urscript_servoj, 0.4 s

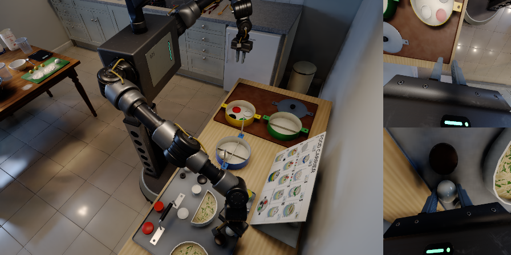R joints 76 22 -130 27 -53 31 40, 636 -442 27, 0 0 -100, -94 33 0, 43. L joints 124 60 -123 128 -78 11 -125, 403 395 293, 0 0 -100, -99 15 0, 22. Torso joints 880. Base. Camera 669 -748 1013, -33 58 -75, 91 42 -7
servoj([1.3193, 0.3753, -2.2690, 0.4635, -0.9276, 0.5396, 0.6934]) # right
rq_move(154) # right
servoj([2.1597, 1.0501, -2.1414, 2.2304, -1.3600, 0.1943, -2.1778]) # left
rq_move(205) # left
set_torso([0.880])
set_base([0.000, 0.000, 0.0000])

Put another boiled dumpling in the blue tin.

servoj([1.3549, 0.4095, -2.2246, 0.5361, -0.9631, 0.4849, 0.6845]) # right
rq_move(160) # right
servoj([2.1604, 1.0509, -2.1414, 2.2321, -1.3603, 0.1940, -2.1768]) # left
set_base([0.000, 0.000, -0.0005])
